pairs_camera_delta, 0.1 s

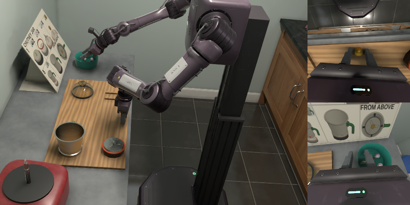R -381 -259 2025, -77 39 50, 10 -70 71, 34. L -140 76 1744, -10 79 60, -13 59 -80, 37. Base. Camera 1148, 10 -79 -60

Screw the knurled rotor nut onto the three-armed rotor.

L: position x=+1 y=+0 z=+0 rotation rx=+0.1 ry=-0.1 rz=+0.2 grip=-37 | base forward=+0 left=+0 turn_left=+0.0
